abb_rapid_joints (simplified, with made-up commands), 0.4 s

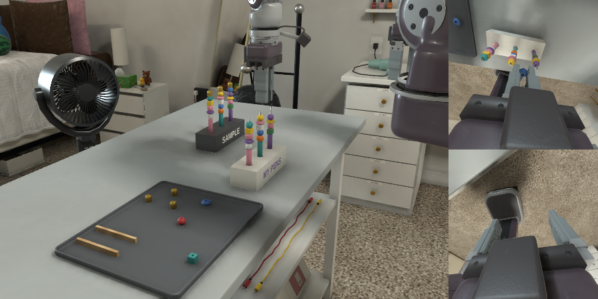R joints 18 -4 39 117 0 28 -18, 313 -271 997, 0 0 -100, 0 -100 0, 94. L joints -14 32 21 87 0 41 32, 480 84 970, -1 1 -100, 30 -95 -1, 16. Torso joints 750. Base. Camera -163 826 1206, 68 -65 -35, -69 -72 -1
T_ROB_R: MoveAbsJ [17.8,-4.3,38.7,117.4,-0.1,28.2,-17.8], v10, fine, tool0;
T_ROB_R: g_MoveTo 94.0;
T_ROB_L: MoveAbsJ [-14.1,31.7,21.2,86.6,-0.3,41.1,31.9], v10, fine, tool0;
T_ROB_L: g_MoveTo 15.7;
Set_torso [750.1];
Set_base [0.0,0.0,0.0];

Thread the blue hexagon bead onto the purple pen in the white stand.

T_ROB_R: MoveAbsJ [17.9,-4.3,38.7,117.4,0.1,28.3,-17.9], v10, fine, tool0;
T_ROB_L: MoveAbsJ [-17.6,34.9,19.6,82.4,0.0,43.2,35.1], v100, fine, tool0;
T_ROB_L: g_MoveTo 13.6;
Set_base [0.0,-0.2,0.0];
